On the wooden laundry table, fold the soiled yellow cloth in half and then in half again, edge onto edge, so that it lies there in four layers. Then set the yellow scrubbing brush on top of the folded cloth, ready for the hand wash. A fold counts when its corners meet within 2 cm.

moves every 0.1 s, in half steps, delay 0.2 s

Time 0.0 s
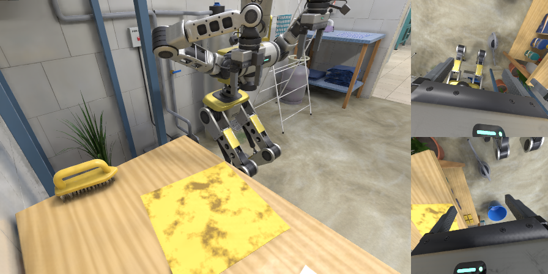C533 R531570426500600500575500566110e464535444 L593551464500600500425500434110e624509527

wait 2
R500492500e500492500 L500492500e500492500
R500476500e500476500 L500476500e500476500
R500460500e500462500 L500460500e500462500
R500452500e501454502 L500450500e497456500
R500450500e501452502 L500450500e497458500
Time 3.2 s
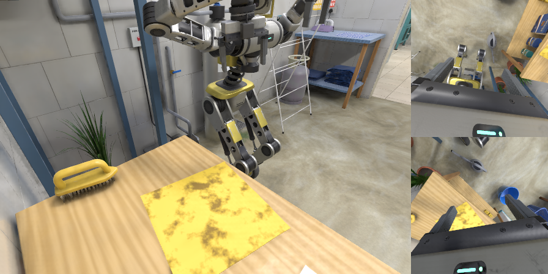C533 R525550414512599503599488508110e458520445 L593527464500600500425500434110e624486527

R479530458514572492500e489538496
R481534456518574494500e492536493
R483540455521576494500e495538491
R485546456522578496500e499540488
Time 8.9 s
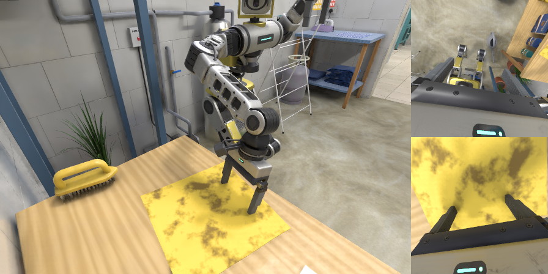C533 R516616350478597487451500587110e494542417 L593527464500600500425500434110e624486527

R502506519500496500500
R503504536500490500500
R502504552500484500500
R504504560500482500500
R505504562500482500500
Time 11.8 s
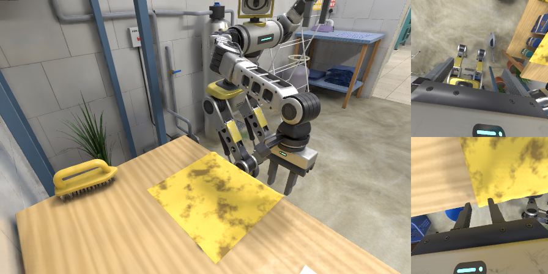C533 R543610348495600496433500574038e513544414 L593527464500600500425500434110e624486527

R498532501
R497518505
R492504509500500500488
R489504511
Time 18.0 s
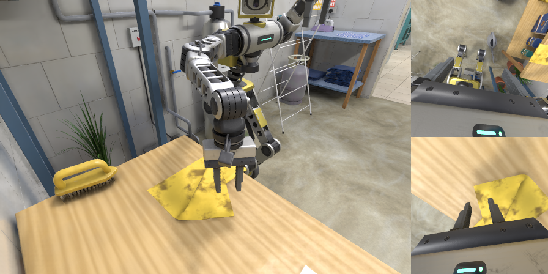C533 R510603343501599490400500491038e490542418 L593527464500600500425500434110e624486527

R500520503501498502500
R499542506504496502500
R499554506
R501552504504498499500
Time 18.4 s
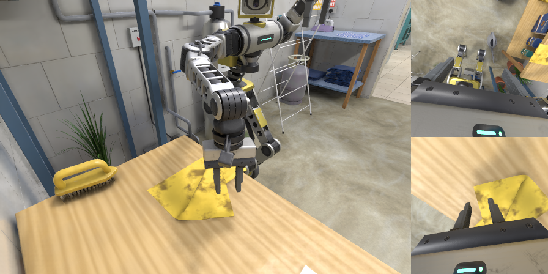C533 R510605344501600491400500490038e490544418 L593527464500600500425500434110e624486527

R501542504
R500530503
R493516501
R488504497500500500487
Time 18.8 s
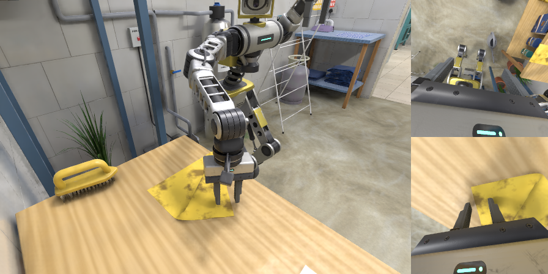C533 R510616344501600493401500489038e492548417 L593527464500600500425500434110e624486527

R485504497
R483504498500500500476
R484502500
R487502500500500500494
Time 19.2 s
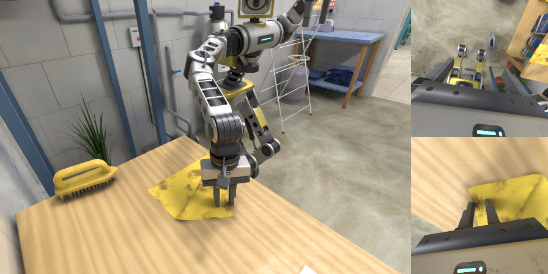C533 R507616344501600493401500489014e492548417 L593527464500600500425500434110e624486527

R489500499500500500494
hold
R497500500
hold
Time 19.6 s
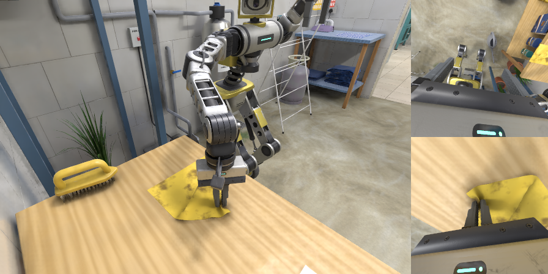C533 R505616344501600493401500489007e491548417 L593527464500600500425500434110e624486527

hold
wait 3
R492482503501502492500
R487466505500506484500
R481460508501510476500
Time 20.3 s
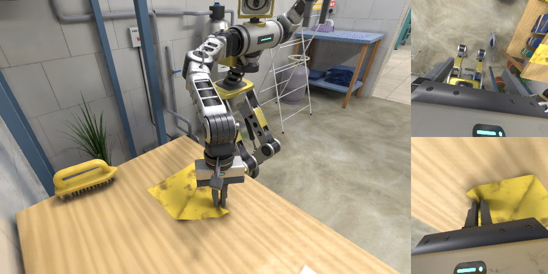C533 R504615344503600493401502490007e490548418 L593527464500600500425500434110e624486527

R481464508502514470500
R479468509501516469500
R477472510500518467500
R473476511498520468500
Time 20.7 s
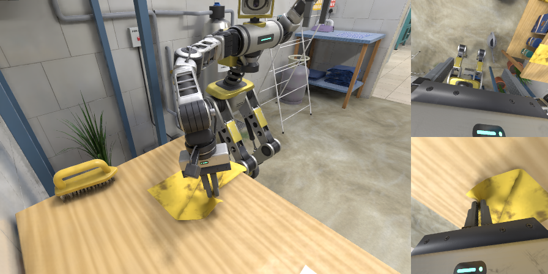C533 R500607346523597493403523500007e481546421 L593527464500600500425500434110e624486527

R469480512498522471500
R464480516497526474500
R460482516497530477500
R454488519497534487500
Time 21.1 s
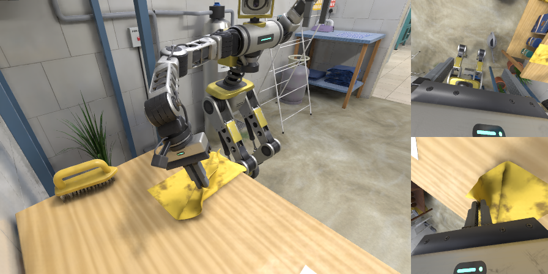C533 R493602349542590485411544515007e469546429 L593527464500600500425500434110e624486527

R449492520498536494500
R448498521499536498500
R446506522501536502500
R449516522502536503500
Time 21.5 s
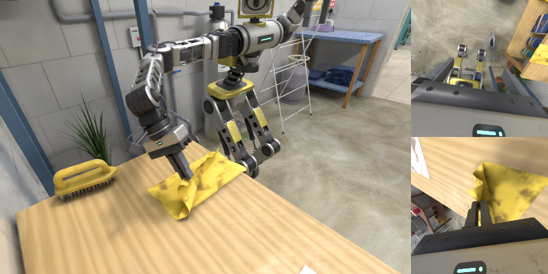C533 R482600353542586472422550537007e456545440 L593527464500600500425500434110e624486527

R450524521504536505500
R454536519505534506500
R460544516506530508500
R469546512505522506500
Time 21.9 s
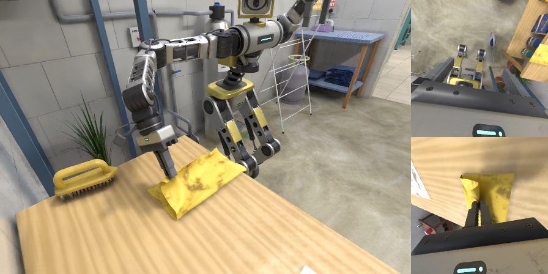C533 R471605357530589465433546558007e450544448 L593527464500600500425500434110e624486527

R476542509502512503500
R487524505501506502495
R496508501
R500500500
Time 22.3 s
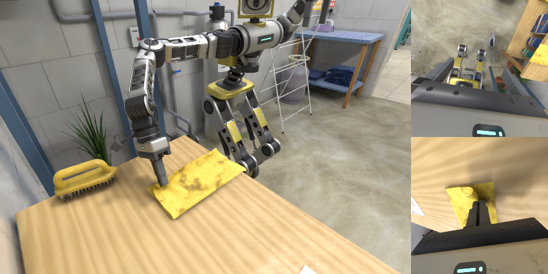C533 R466614360523590464439543567003e450544449 L593527464500600500425500434110e624486527

hold
hold
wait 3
R497500505e495506504
R492500509503500500514e495504504
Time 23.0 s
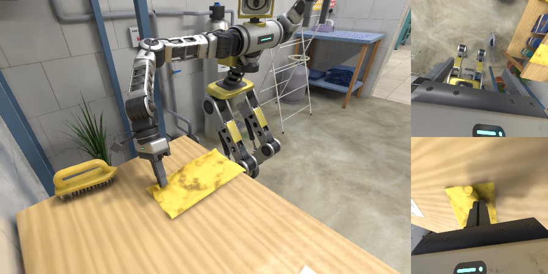C533 R466614360523590464439542567002e450544449 L593527464500600500425500434110e624486527

R493498508513500507500e509502488
R498498501524502517514
R500500497529502521500
R496500495530500519510
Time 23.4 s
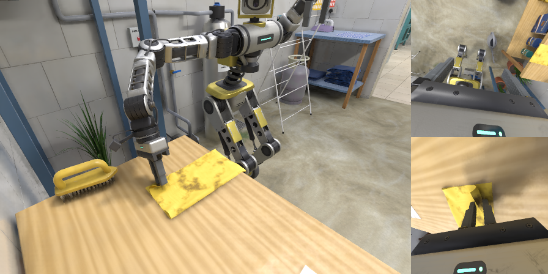C533 R465613361517595472437532571030e452544446 L593527464500600500425500434110e624486527

R490502490530500519500
R486504488529502521500
R487504490529502521500
R488504491528502519500
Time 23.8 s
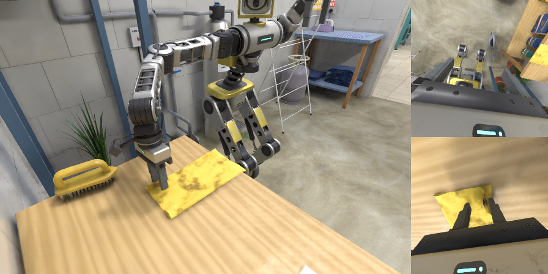C533 R463614359503600495435506575040e463547433 L593527464500600500425500434110e624486527

R492506499517500512500
R490508510
R477504523
R472502529
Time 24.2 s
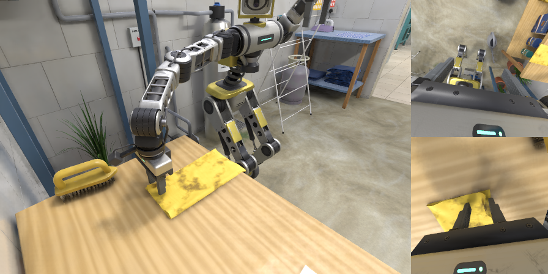C533 R461615359494599508435490575040e474549425 L593527464500600500425500434110e624486527

R472500529
R475498530
R482496522
R491490512
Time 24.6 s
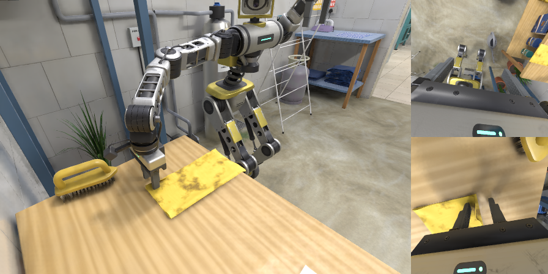C533 R455615366494599508435490575041e464547432 L593527464500600500425500434110e624486527

R508468504496490501500
R524444501491480505504
R538440506487472505500
R547452511485468507508
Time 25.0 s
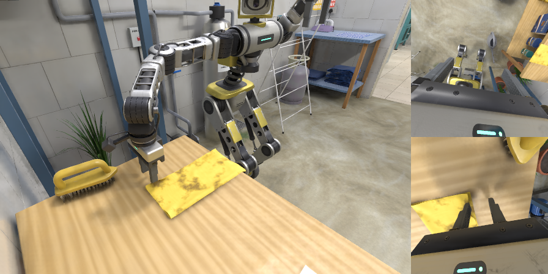C533 R456608367492600504430492571042e459545437 L593527464500600500425501434110e624486527

R555470518485466507500
R560484522484466505506
R563490525487466505500e478502530
R561492526489466509503e486506521 Le497496502
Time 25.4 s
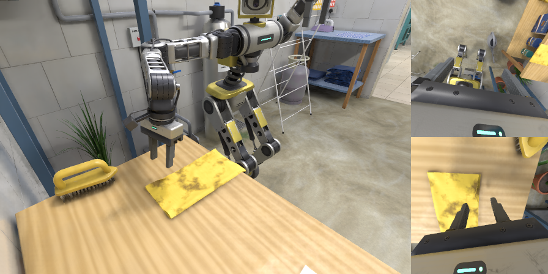C533 R468601371488599489415495552056e452544446 L593527464500600500425501434110e624486527

R560494524490466513500
R560498524491468515500
R558502526494470518500
R554500524496470521500
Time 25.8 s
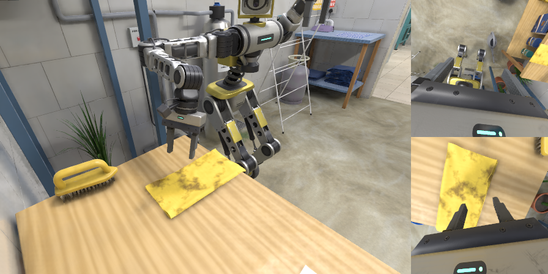C533 R481599376483596477405490529059e450544449 L593527464500600500425501434110e624486527

R551502523497470525500
R551504523497472525500
R551504523497474525500
R550502522497474525500
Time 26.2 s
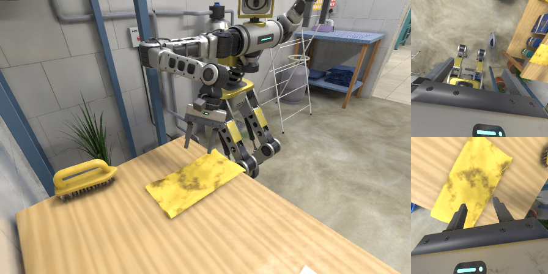C533 R493600382472591469404473508059e453544445 L593527464500600500425500434110e624486527

R550502522498474527500
R550504522500474526500
R550506522500474526500
R547508521497472525500
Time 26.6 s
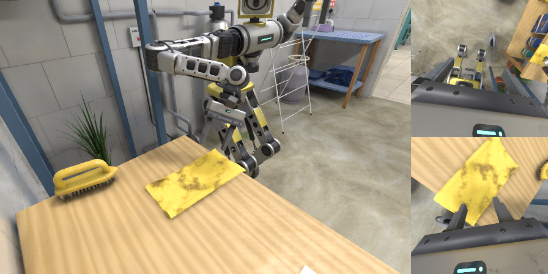C533 R504600387462584460411455490059e459545437 L593527464500600500425500434110e624486527

R542512518497472525500
R535520513498474527500
R527528509498474527500
R521536507497472525500
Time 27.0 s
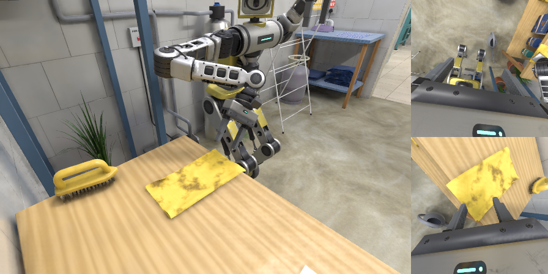C533 R513603390455574450426438474059e468549429 L593527464500600500425500434110e624486527

R511542501497474525500e529514482
R506546498499476524500
R501542494499480518500
R496536495498484514500
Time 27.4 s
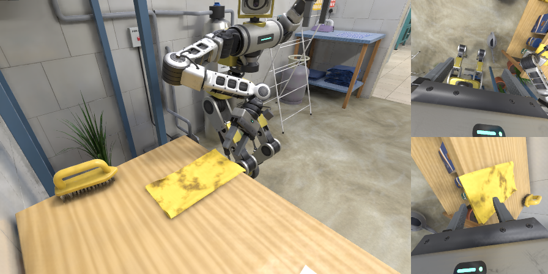C533 R516612391453564440446425462059e474552425 L593527464500600500425500434110e624485527

R499520498
R500506500
hold
hold
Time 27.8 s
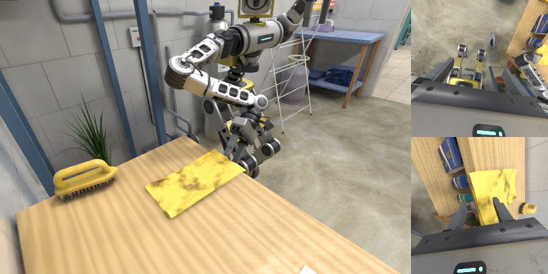C533 R516617390453561436454421459059e476554425 L593527464500600500425500434110e624485527

R490508490
R480516480
R476508479
R482492484
R491478492
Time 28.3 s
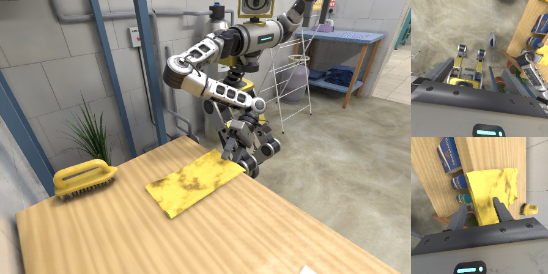C533 R512619387453561436454421459059e473554426 L593527464500600500425500434110e624486527

R500470500
R501466502
R500468500500500500492
R504486502
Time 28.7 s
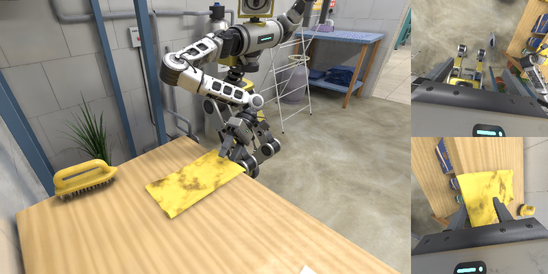C533 R511613386453561436454421459059e471552428 L593527464500600500425500434110e624485527

R507504505501500502473
R509516508
R510518510500500500479
R509516508
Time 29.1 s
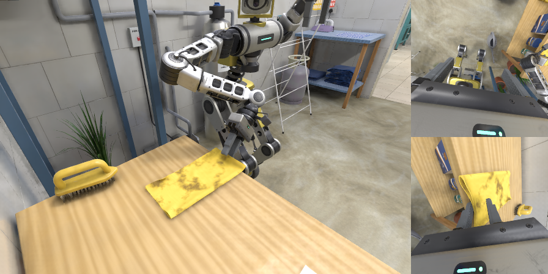C533 R513612387453561436454421459030e472552427 L593527464500600500425500434110e624486527

R508514507500500500492
R505510506
R502506503
hold
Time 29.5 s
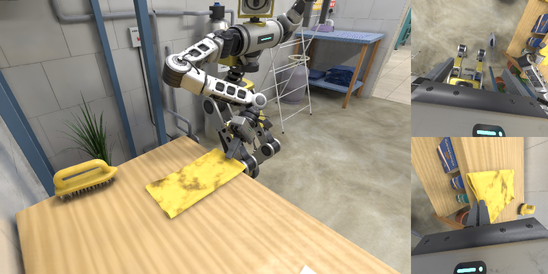C533 R514615389453561436454421459003e474553426 L593527464500600500425500434110e624485527

hold
hold
R493478495505498493500
R486456488510498487500
R480450485514498479500
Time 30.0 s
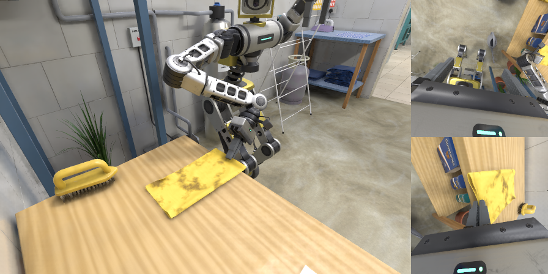C533 R514615389453561436454422458003e472552427 L593527464500600500425500434110e624486527

R480454485519498475500
R480462485522498473500
R482468484523498471500
R482472484522498470500
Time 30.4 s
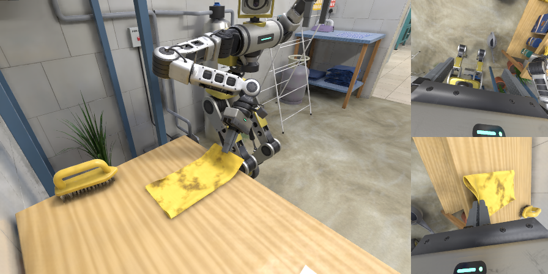C533 R510605386466575444443436449003e460546436 L593527464500600500425500434110e624486527

R480474485521498471500
R480476485521498471500e472500532
R482478484522498470500e480504526
R480482485522500470500e485504520
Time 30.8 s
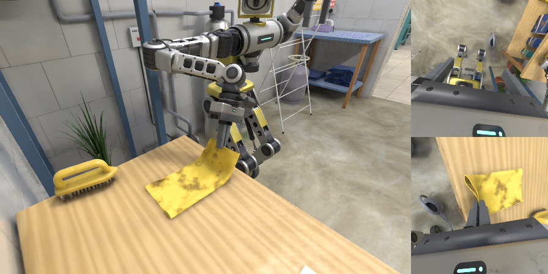C533 R506599382485589457432459439003e453544444 L593527464500600500425500434110e624486527

R479484483521500471500
R479484483521500471500
R479484483521500471500
R480486480519500470500
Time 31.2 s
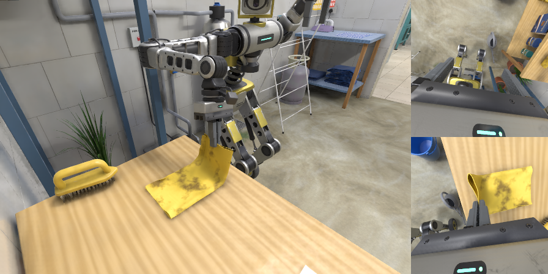C533 R502594378506596473426486434003e451544448 L593527464500600500425500434110e624486527

R478488479519500470500
R476490476521500471500
R472490474521500471500
R467492468519502470500
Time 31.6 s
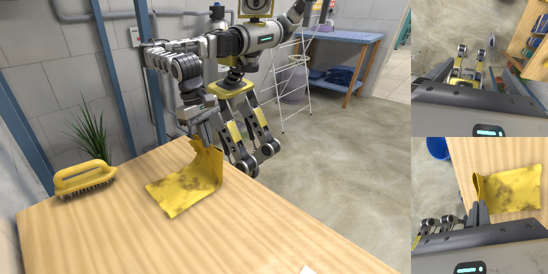C533 R497591374529595488426514434003e452545446 L593527464500600500425500434110e624486527

R461498460518502471500
R451510450509502483500
R443520443499502496500
R443534443487502510500
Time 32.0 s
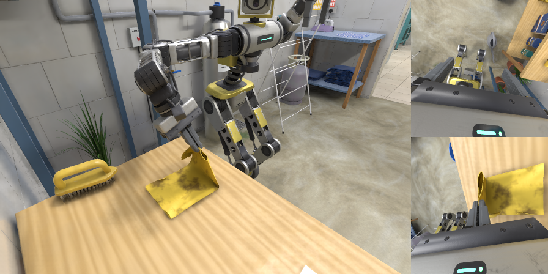C533 R489590366549587500431538438003e460545437 L593527464500600500425500434110e624486527

R446548448479502522500
R453558456477502526500
R459564464479500524500
R469558473484500518500
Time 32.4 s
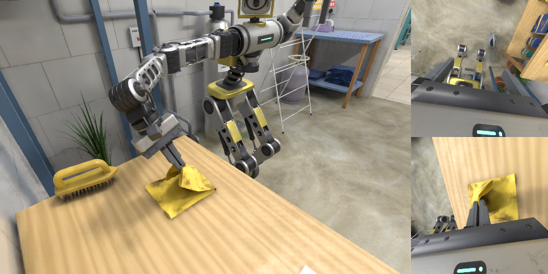C533 R478599354541591491428526436003e466546431 L593527464500600500425500434110e624486527

R479548483491500512500
R488528491495502507500
hold
hold
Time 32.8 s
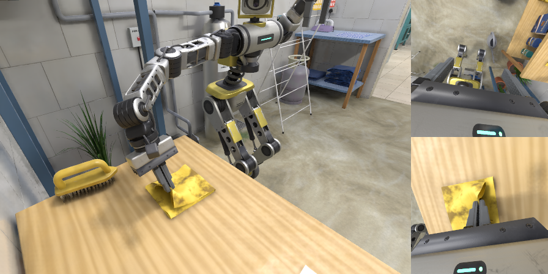C533 R472610349531593482426511434003e467548430 L593527464500600500425500434110e624486527

hold
hold
R489504499
R479510499498500501500
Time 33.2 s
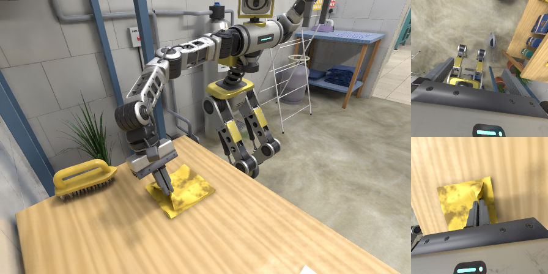C533 R472611349530593481425510434003e467548430 L593527464500600500425500434110e624486527

R480510500
R484508500498498501521
R492504499
R497502500
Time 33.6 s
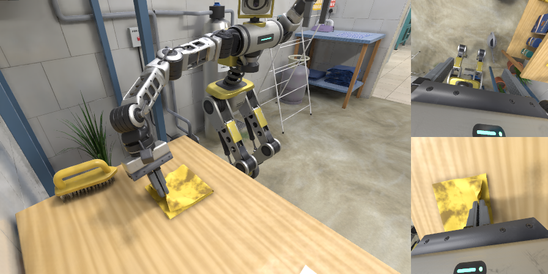C533 R468612349529593480426509434005e468549429 L593527464500600500425500434110e624486527

hold
R496500498500502503500
R485498487492502509500
R474492480487500515500
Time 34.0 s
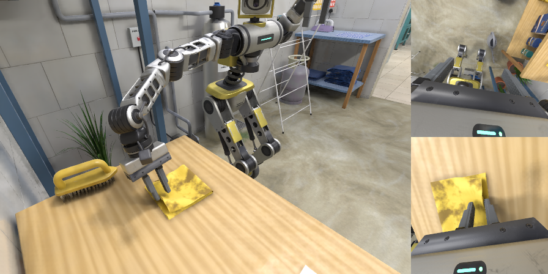C533 R467613349529594480426508434024e468549429 L593527464500600500425500434110e624486527

R478462484488500514500
R485436491492506509511
R480436500494520505500
R472454507496532501511
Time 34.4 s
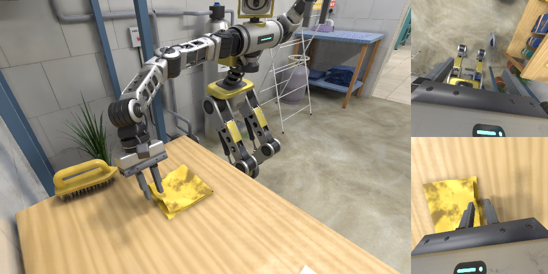C533 R462605346519594472424496435034e464546432 L593527464500600500425500434110e624486527

R466472509496536498500
R466482509497536500510
R465486507497538500500
R463490508497538500509
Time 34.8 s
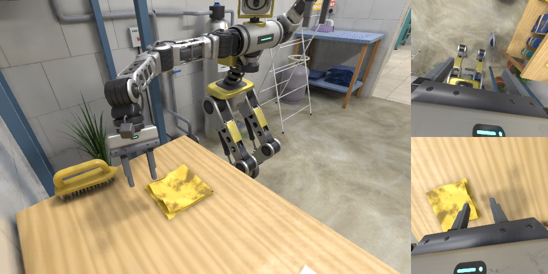C533 R456597347511593465410494457055e458545438 L593527464500600500425500434110e624486527

R463490508497538500500e484502518
R465488507496538498507e485504517
R465488507496538498500e487502515
R463490508497536500506e490500513
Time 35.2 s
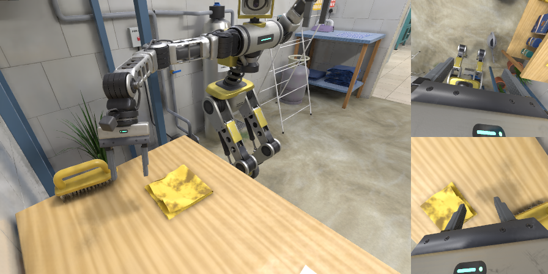C533 R448595349500592461401494485071e454545442 L593527464500600500425500434110e624486527

R465492510497536500500e491498512
R465492510497538500504e492498509
R465492510497538500500e495500507
R465494510497538500503e497500505
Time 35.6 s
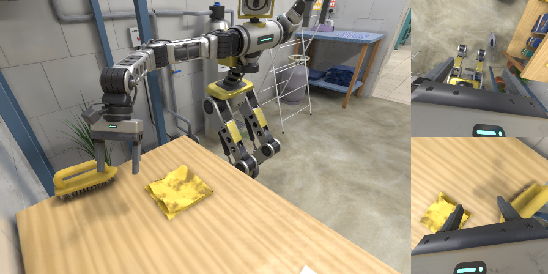C533 R440593351490591460401494513081e452545445 L593527464500600500425500434110e624486527

R462494510497538500500e498498501
R462494510497536500500
R465494510497536500500
R466496512497538500500
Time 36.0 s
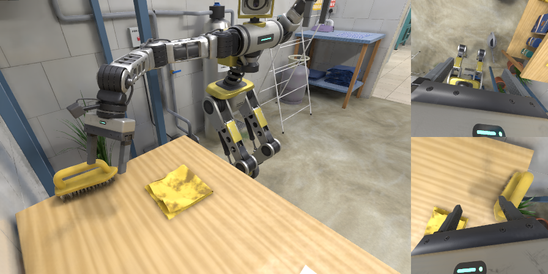C533 R432591353479590463409495541084e452544445 L593527464500600500425500434110e624486527

R466498512497538500500
R463498511497538500500
R463496511497538500500
R466496512497536500500
